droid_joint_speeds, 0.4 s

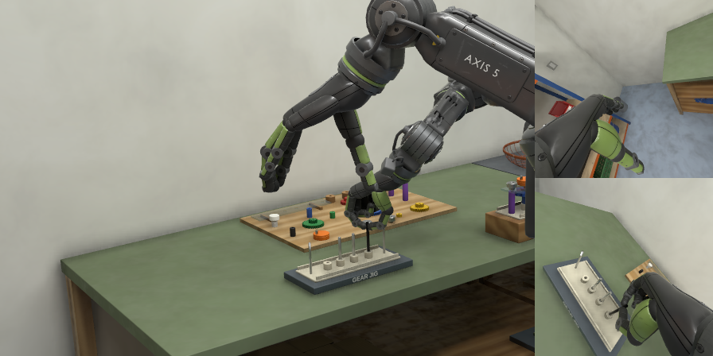R joints 83 52 -103 131 33 -86 103, 428 -188 928, 7 -1 -100, 96 -26 7, 0, tips 17 35 106, 20 52 108, 6 44 68, -10 41 61, -22 40 55. L joints 60 112 -28 110 109 -81 9, 312 475 1224, 0 0 -100, -100 0 0, 96, tips 15 12 123, 21 -106 124, 4 -106 125, -13 -107 122, -28 -104 102. Torso joints 449. Base. Camera 6 1472 1517, 34 -90 -26, -94 -34 -6

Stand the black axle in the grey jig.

[-0.01, 0.00, 0.00, -0.01, -0.01, 0.00, 0.00, 1.00, 0.000, 0.000, 0.000, 0.000, 0.000, 0.000, 0.000, 0.000, 0.000, 0.000, 0.000, 0.000, 0.000, 0.000, 0.000, 0.00, 0.00, 0.00, 0.00, 0.00, 0.00, 0.00, 0.00, 0.000, 0.000, 0.000, 0.000, 0.000, 0.000, 0.000, 0.000, 0.000, 0.000, 0.000, 0.000, 0.000, 0.000, 0.000, 0.000, 0.000, 0.000, 0.000]
